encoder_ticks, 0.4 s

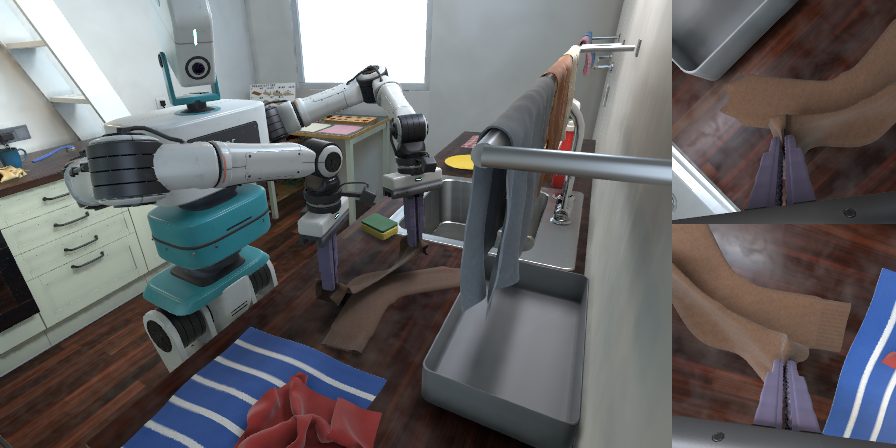R joints 107 19 -105 98 -75 79 -114, 426 -38 992, 0 0 -100, 18 -98 0, 4. L joints 113 41 -117 98 -76 70 -162, 508 200 993, 10 -7 -99, -55 -84 0, 5. Torso joints 396. Base. Camera 823 -566 1444, -52 73 -44, 83 55 -6
3267,2259,854,3168,1198,2942,749,4,3339,2517,717,3158,1185,2848,201,5,396,0,0,2048

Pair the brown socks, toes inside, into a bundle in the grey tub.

3265,2257,853,3158,1193,2942,748,6,3335,2516,719,3149,1180,2843,196,6,396,0,0,2048
